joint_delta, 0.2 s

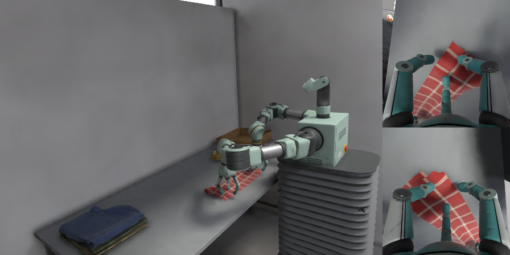R joints 99 12 -105 112 -113 89 132, 391 10 817, 0 0 -100, -52 86 0, 53, tips 0 -35 147, 30 17 147, -30 17 147. L joints 100 71 -107 124 -122 98 85, 382 352 816, 0 0 -100, 48 88 0, 54, tips 0 35 147, 30 -18 146, -30 -17 147. Torso joints 253. Base. Camera -368 1459 1492, 64 -73 -24, -76 -64 -8

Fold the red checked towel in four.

R490499494503489495509501t500499500i501500500m500500500 L487498498502494487511501t500500500i500500500m500500500 B500500500
